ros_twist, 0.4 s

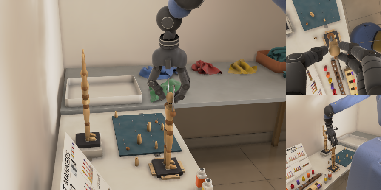R 638 43 294, -2 -16 -99, -99 -10 4, 23, tips 0 -24 177, 15 22 177, -15 22 178. Camera 471 1027 709, 23 -89 -39, -97 -26 2

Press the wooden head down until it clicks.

twist: {linear: {x: 0.001, y: -0.001, z: 0.007}, angular: {x: 0.01, y: 0.00, z: 0.00}}
gripper: {position: 0.024}
thumb: {thumb_x: 0.000, thumb_y: 0.002, thumb_z: 0.001}
index: {index_x: 0.000, index_y: -0.001, index_z: 0.002}
middle: {middle_x: 0.000, middle_y: -0.002, middle_z: 0.001}
